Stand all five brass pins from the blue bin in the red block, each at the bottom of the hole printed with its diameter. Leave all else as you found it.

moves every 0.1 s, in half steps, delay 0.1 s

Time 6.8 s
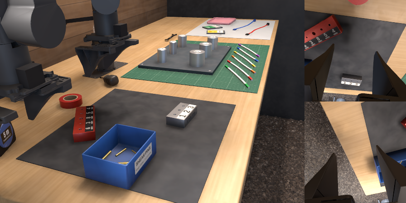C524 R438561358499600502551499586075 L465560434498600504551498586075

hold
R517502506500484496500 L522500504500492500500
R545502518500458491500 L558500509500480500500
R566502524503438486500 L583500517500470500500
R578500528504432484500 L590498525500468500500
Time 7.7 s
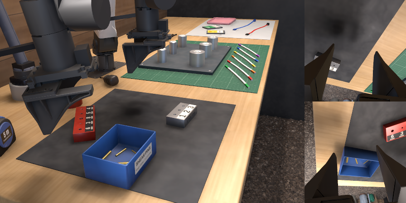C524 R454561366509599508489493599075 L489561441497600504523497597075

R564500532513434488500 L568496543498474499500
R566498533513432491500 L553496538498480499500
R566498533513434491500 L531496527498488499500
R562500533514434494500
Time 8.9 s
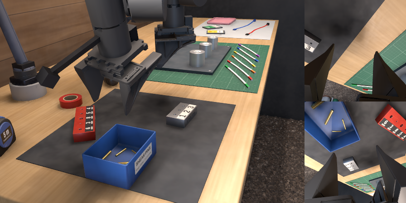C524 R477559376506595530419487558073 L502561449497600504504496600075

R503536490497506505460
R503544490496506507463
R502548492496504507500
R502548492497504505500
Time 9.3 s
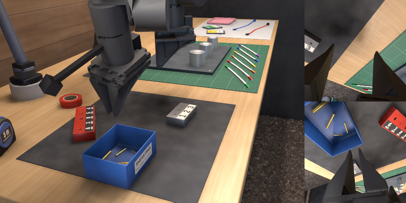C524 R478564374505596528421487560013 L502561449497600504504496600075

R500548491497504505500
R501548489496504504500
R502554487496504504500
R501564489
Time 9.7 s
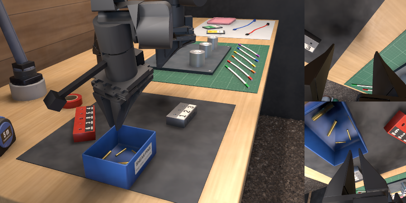C524 R479570374505596526422487561013 L502561449497600504504496600075

R499572493
R496566496
R496550496
R496534494
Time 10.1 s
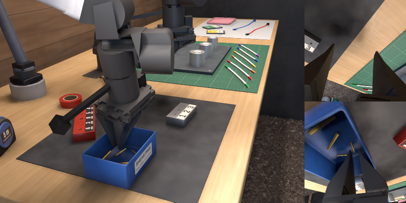C524 R479581374504596526422487561013 L502561449497600504504496600075

hold
hold
hold
R496520489496502504500
R496524487493502505500
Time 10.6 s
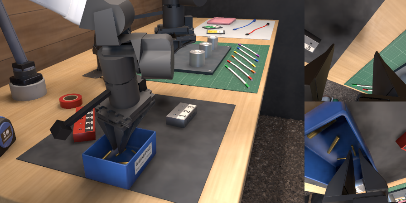C524 R479582373505596526422487562013 L502561449497600504504496600075

R495530488495502506500
R493532492498502508500
R492534494500502509500
R492536494499502511486
R492538494
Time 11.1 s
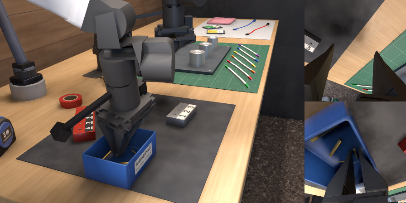C524 R479584372504597524422488562013 L502561449497600504504496600075

hold
hold
R488536496
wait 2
R493490496498502504509
R498444499494504499509
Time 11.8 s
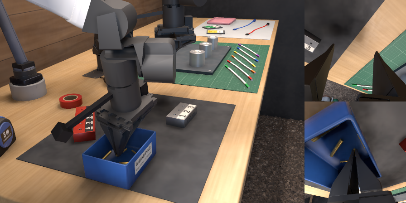C524 R479584372504597524423488562003 L502561449497600504504496600075

R499410497482512496509
R498392504470520492509
R479404523466524496509
R454434542470528505509
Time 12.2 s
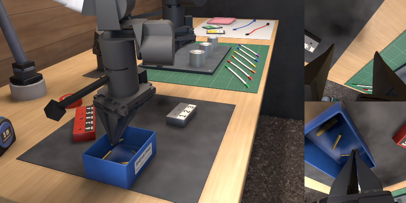C524 R477574372503599514428492569004 L502561449497600504504496600075

R435464555477530515509
R420484558480532521500
R414492560481532524500
R412494561483534525500
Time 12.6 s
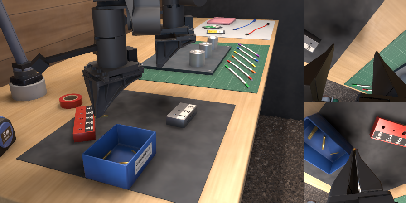C524 R467566382496600497443500582004 L502561449497600504504496600075

R419502560487532527500
R424514558488530528500
R429526554488530530500
R429536554487530531500
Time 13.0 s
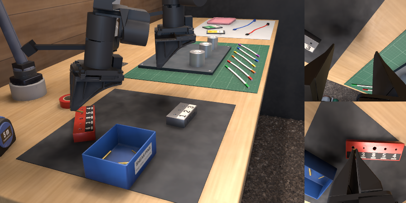C524 R452568393478597491462500593003 L502561449497600504504496600075

R439540546488526528500
R454538535491520522500
R471526522496512513500
hold
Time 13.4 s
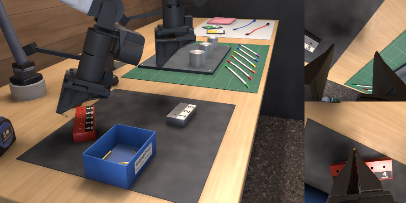C524 R442574402462592489479503598003 L502561449497600504504496600075

hold
hold
R512520499512504504500
R525530495522506504500
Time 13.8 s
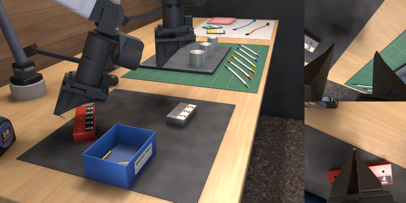C524 R441575402460591489481503598003 L502561449497600504504496600075

R530532497519504503500
R529522501
R530514504
R531510504503502495500
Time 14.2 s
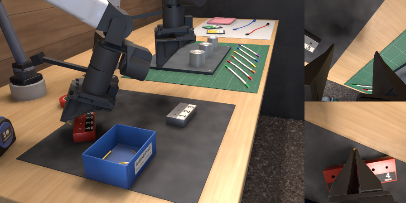C524 R445579402458591498483494598003 L502561449497600504504496600075

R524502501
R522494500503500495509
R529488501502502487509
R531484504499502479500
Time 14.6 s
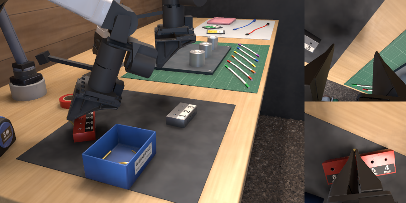C524 R448578402460592498483494598004 L502561449497600504504496600075

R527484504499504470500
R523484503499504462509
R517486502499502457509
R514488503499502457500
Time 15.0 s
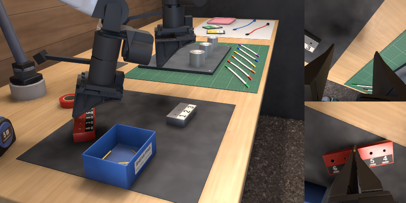C524 R451576403475597499484497599004 L502561449497600504504496600075

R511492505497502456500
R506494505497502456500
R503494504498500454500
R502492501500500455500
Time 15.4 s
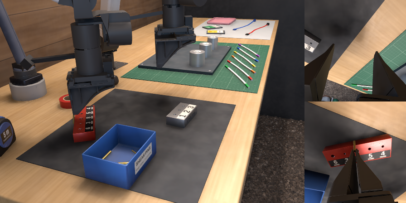C524 R452576403502600499485502599004 L502561449497600504504496600075

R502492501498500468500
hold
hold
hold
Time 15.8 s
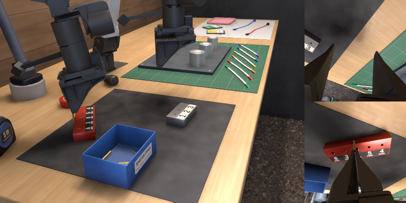C524 R452575403518598498485504599004 L502561449497600504504496600075

R499482506500502496490
R494468513
R493472523499500497500
R500482536496500498500
R506488541497500496500
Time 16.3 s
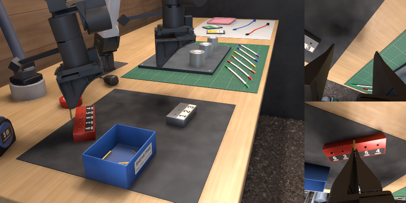C524 R450572406517598499485504599003 L502561449497600504504496600075

R511494541
R513502536499502497500
R518506531
R521506524
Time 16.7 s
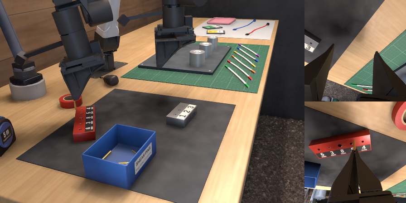C524 R452571414520598499486504599003 L502561449497600504504496600075

R523504521499500497500
R516504513
hold
hold
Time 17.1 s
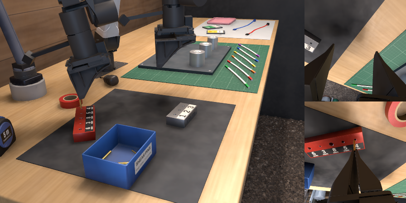C524 R454572417520598499486504599003 L502561449497600504504496600075

hold
R510500507501500498500
R509498509504500497500
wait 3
R508498506504500497500
R510498507
R509498509504500497500
hold
hold
R506506505503500499500
R505514503501502503500
R503518504500500504500
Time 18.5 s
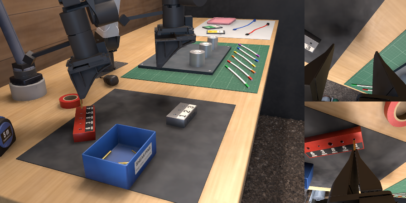C524 R454572417520598500486503599003 L502561449497600504504496600075

R503520504499500506500
R503514504
hold
hold
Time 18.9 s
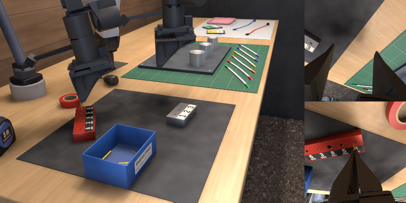C524 R454575417517599498486504599003 L502561449497600504504496600075

R501516498499500502508
R499524497498500504500
R496528498
R496526500
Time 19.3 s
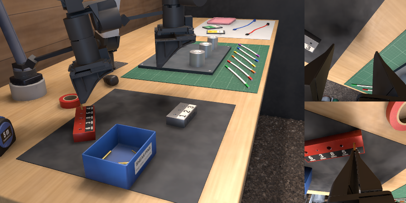C524 R454576417517599498486504599003 L502561449497600504504496600075

hold
hold
R497518496498500504510
hold
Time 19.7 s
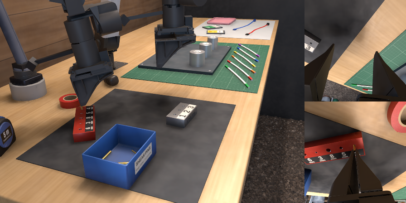C524 R454577417517599498486504599003 L502561449497600504504496600075

hold
hold
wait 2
R504466493500500491500
R511424483500500482500
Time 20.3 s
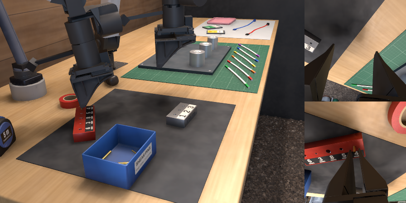C524 R454577417516599498486504599013 L502561449497600504504496600075

R528412458504500478500
R550432431507502477506
R554470409505504485500
R550498404504504493500
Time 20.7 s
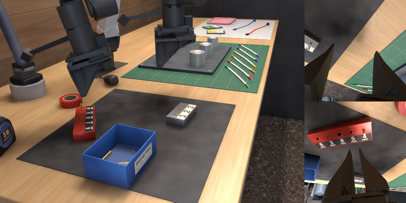C524 R458567409525597499487504599019 L502561449497600504504496600075

R551506402
R554508400503502495500
R554508400501504494500
R552510401503504495500
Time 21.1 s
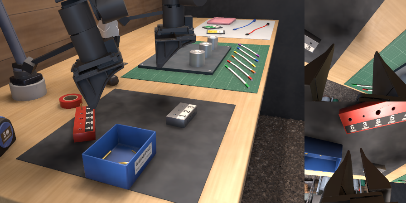C524 R467567390528596500489503599019 L502561449497600504504496600075

R551510402
R545510404504502497500
R537508420502502496500
R524506443503502499500
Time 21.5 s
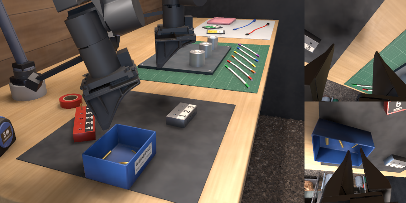C524 R477569369530595500492503600019 L502561449497600504504496600075

R513506469
hold
R502504496502500501500
hold
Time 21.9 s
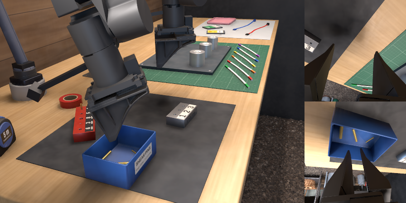C524 R479569364531595500493502600019 L502561449497600504504496600075

R503510499
R504532500503502499500
R508556502504504497500
R503568504
R497566501
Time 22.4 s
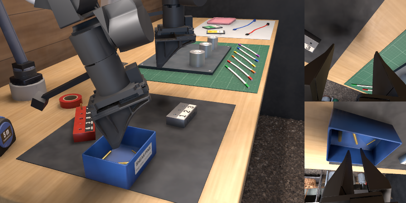C524 R480574364533594500495502600019 L502561449497600504504496600075

R496554500504500502500
R497542501
R498528499
R498520499
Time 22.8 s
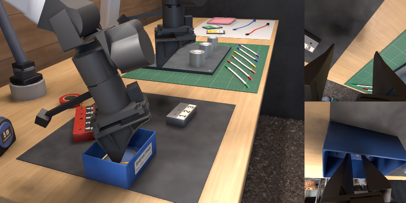C524 R480582364533594500495502600019 L502561449497600504504496600075

hold
hold
R495520497500500504500
R494528495
R494534495499502506500
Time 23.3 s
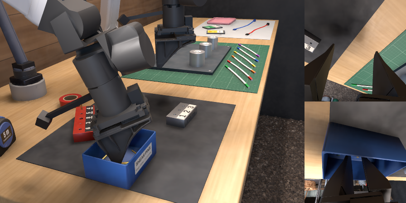C524 R480583364532595500495502600019 L502561449497600504504496600075

R492534498501502507500
R493534496500502509500
R492538498502500510481
hold
hold
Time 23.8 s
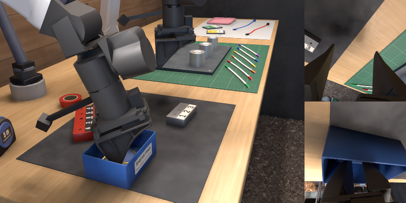C524 R480584364532595500495502600009 L502561449497600504504496600075

hold
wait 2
R497490496498498504509
R502446496496496503509
R497418501496490513509
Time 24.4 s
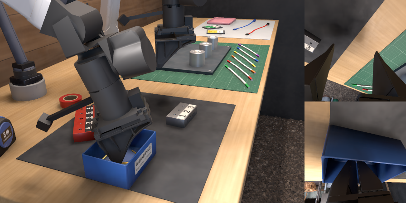C524 R480582364531595500494502600005 L502561449497600504504496600075

R489408513493486523509
R467420539493488528509
R437444567493494532509
R419470578493500537509
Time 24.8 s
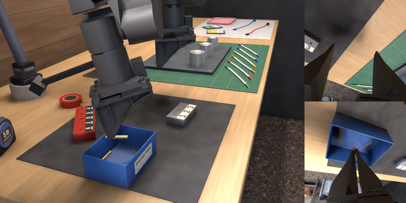C524 R477568367519598499487503599005 L502561449497600504504496600075

R421472577493502532509
R423472573492502530509
R422480575494502530509
R422504575495500533509
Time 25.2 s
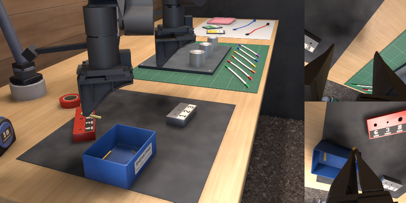C524 R462564382495600495486504599005 L502561449497600504504496600075

R426528573496500536509
R434548565496500534509
R445562557496498531509
R455560545496498525509
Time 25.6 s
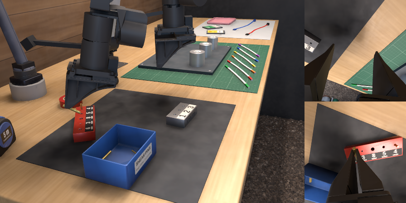C524 R448570397472596492485504599005 L502561449497600504504496600075

R468548533497500519509
R479528519499500511509
R490516511501500507509
R495512506500500504509
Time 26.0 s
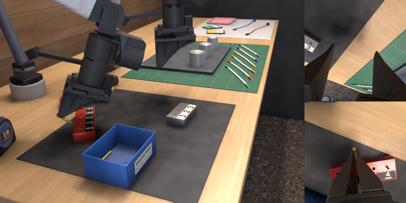C524 R443576402463592490484504599005 L502561449497600504504496600075

R496510507501500503509
R499510506501500503509
R506514505504498502509
R516518508504496500509
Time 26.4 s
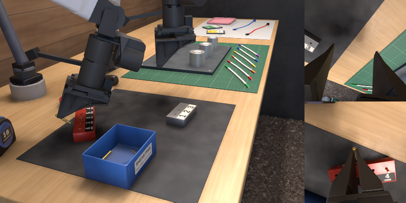C524 R442576402463592490484504599005 L502561449497600504504496600075

R527514509504496497509
R530508506502498496509
R526500506501500498509
R526496506502500496509
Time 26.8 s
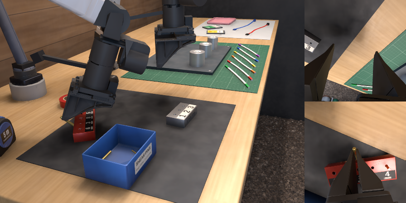C524 R445578402462592490482504598006 L502561449497600504504496600075

R532488507503498486509
R537482507503498477509
R531482504504500470500
R531482504504502462500
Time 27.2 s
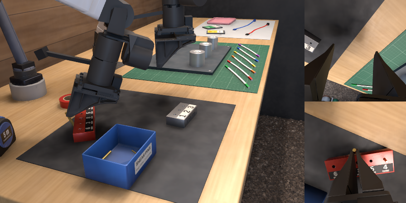C524 R449576403466594490482504598006 L502561449497600504504496600075

R525484504505502458500
R518488504505500458500
R512492504506498456500
R508492502506500456500
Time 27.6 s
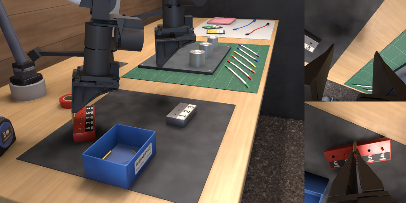C524 R452574404490599495484503599006 L502561449497600504504496600075

R506492501506500456500
R504492500505500458500
R504494500502500470500
R506494501
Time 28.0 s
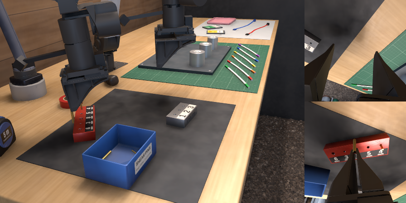C524 R451573403514599500484503599006 L502561449497600504504496600075

hold
hold
R504480497502500496490
R501466489501498498500
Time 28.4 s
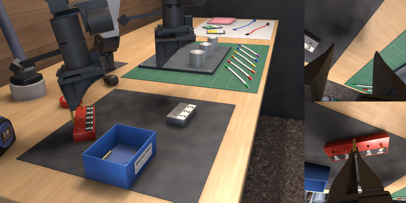C524 R451573403517599500485503599005 L502561449497600504504496600075

R505468476501498503500
R514482462500500504500
R519492458
R518498464502500505500
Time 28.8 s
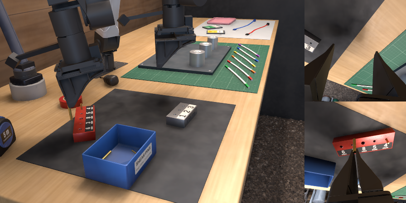C524 R452569398514599499484503599005 L502561449497600504504496600075

R519502471501500507500
R524504479501500507500
R526504484
R524504487
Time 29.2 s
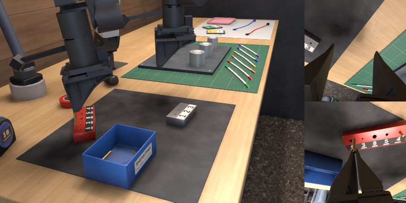C524 R457570393512599499484503599005 L502561449497600504504496600075

R515504492
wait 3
R500500500
R497498501501498503500
hold
R498498499
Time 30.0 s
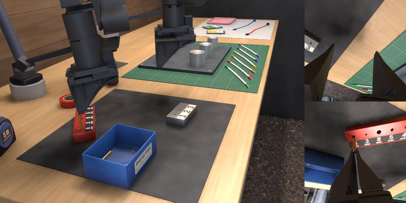C524 R459570392512599499483503599005 L502561449497600504504496600075

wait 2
R497508501500500504500
R496516500498500508500
R495520497500500509500
R495520497500500509500
